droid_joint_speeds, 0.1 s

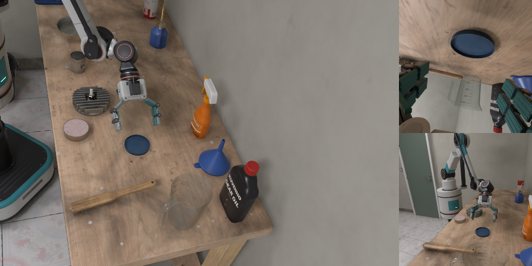R joints -13 49 152 -47 63 -112, 761 0 80, 59 -54 -61, 68 74 0, 120. Torso joints 177. Camera 1132 -779 1019, -14 68 -72, 88 42 22

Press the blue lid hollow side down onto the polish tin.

[0.03, 0.17, 0.08, 0.01, -0.02, -0.03, 0.00, 0.000]
